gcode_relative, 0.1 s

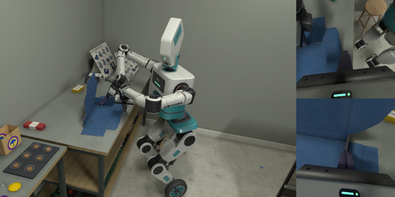R 499 -200 822, 50 -21 -84, -38 -92 0, 2. L 359 -53 827, -19 -46 -87, -92 38 -1, 0. Base. Camera 789 1279 1663, -37 -81 -46, -92 37 9

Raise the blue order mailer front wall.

T1 G91 G1 X0.0 Y0.0 Z0.0 A0.0 B0.0 C0.0 S0.1
T2 G91 G1 X0.6 Y0.8 Z-1.1
